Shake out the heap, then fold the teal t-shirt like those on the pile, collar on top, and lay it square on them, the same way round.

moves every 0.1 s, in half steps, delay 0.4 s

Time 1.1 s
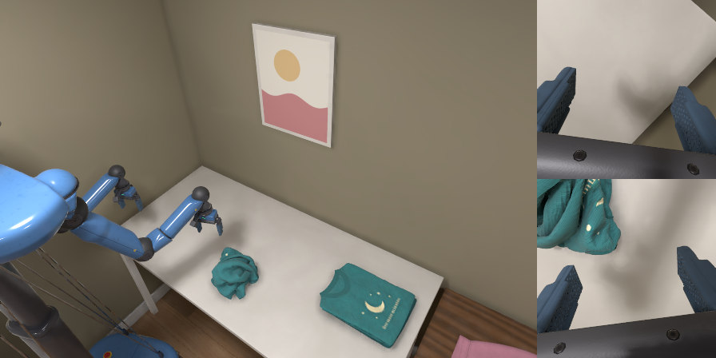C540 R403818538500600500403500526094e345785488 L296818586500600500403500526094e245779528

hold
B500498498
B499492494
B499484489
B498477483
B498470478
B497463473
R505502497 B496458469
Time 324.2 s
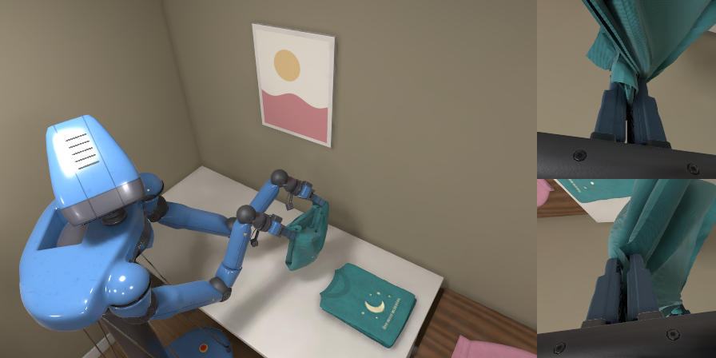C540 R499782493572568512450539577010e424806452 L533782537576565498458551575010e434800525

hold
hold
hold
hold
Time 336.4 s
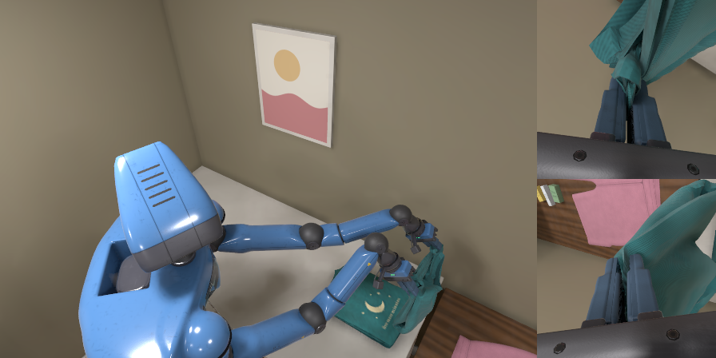C540 R596782422556578473437561548010e508783404 L632782469568573496438561549010e514757469

R492544509 L490544509
R488542510 L484542512
R482540513500498500500 L479538515
R473536518502498500500 L474536520
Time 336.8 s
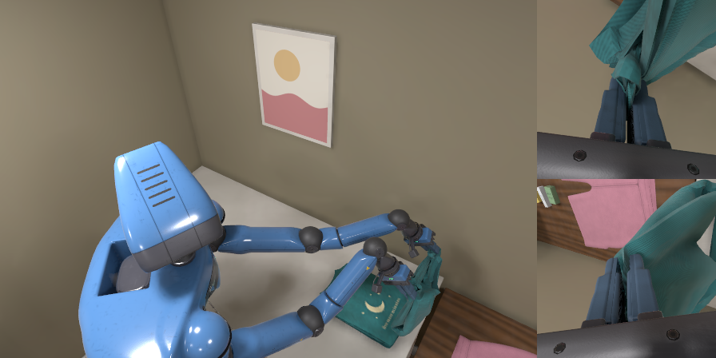C540 R596788423556578473437561548010e507786404 L632788470568573496437561549010e514762470

R468532521502500502500 L470532523
R466530523 L467530525
R466528525502500502500 L466528523
R466528525 L466526523498500500500
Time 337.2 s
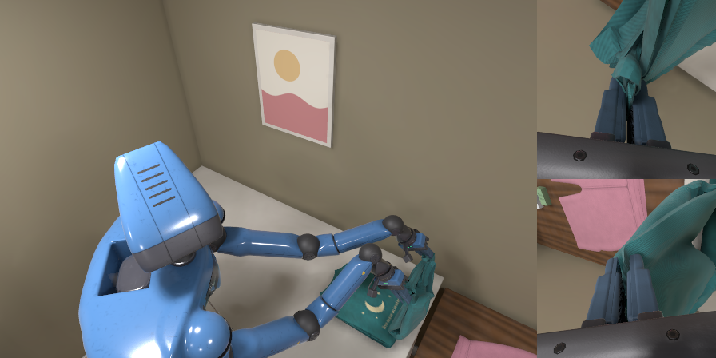C540 R593799426556578473437561548010e503792403 L628799473568573496437561548010e511774471

R466524525502498500500 L465524527
R464524524502498500500 L465524527
R461522526502498502500 L464524524500502502500
R464524524 L463526526
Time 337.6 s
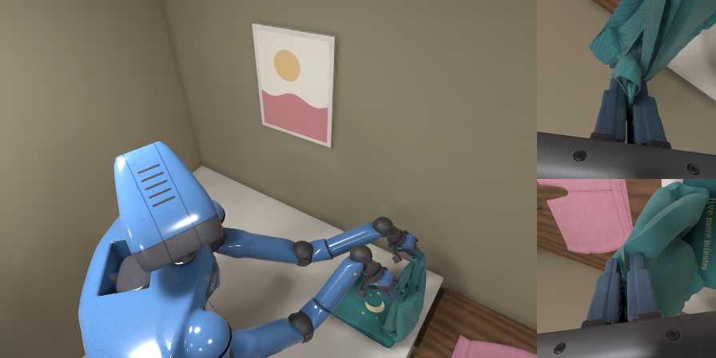C540 R587805430555580474436560549010e498798404 L622805477568573496437562548010e506786473

R464526524502498502500 L465526527498500500500
R466526525504498503500 L467526525
R466526525 L468526523498500500500
R466528523502500500500 L468528521498502502500
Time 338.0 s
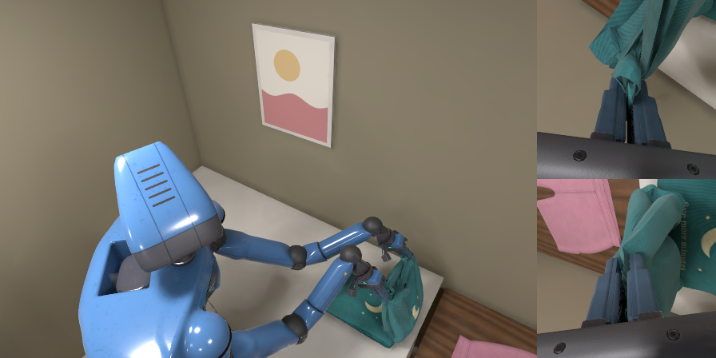C540 R578811437554580476435558549010e493802406 L613811484568573494437561548010e500796476

R466530523502498500500 L468530523
R468530521502498500500 L467530525498500500500
R468530521504498501500 L468532521496500499500
R470530521 L472530522
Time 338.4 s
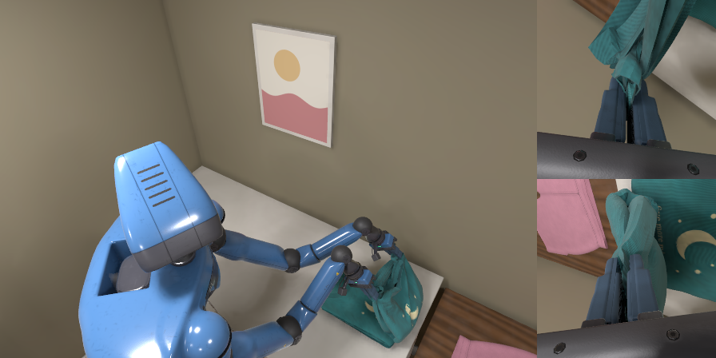C540 R570817442554582478434557550010e488806407 L606817489568573493438562548010e494804479

R473526518 L475526518
R480520513502498500500 L480520513498500500500
R487512508 L488512510
R493506503 L495506505
